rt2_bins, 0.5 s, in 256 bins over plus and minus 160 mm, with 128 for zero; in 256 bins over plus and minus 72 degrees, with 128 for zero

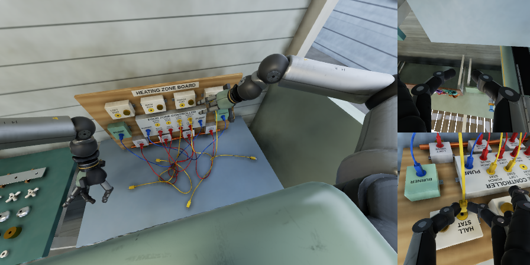R 577 -212 336, 57 24 -78, -13 97 20, 6, tips 0 -13 143, 23 78 145, 0 11 146, -23 78 145. L 324 350 183, -57 15 -81, -14 -99 -8, 25, tips 0 22 145, 23 -102 129, 0 -21 146, -23 -100 131. Base. Camera 127 -18 774, 58 -15 -80, -24 -97 0

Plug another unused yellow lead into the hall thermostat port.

0 141 127 130 128 128 128 255 128 128 128 128 128 128 128 128 128 128 128 128 128 128 128 128 128 128 204 128 128 128 128 128 128 128 128 128 128 128 128 128 128 128
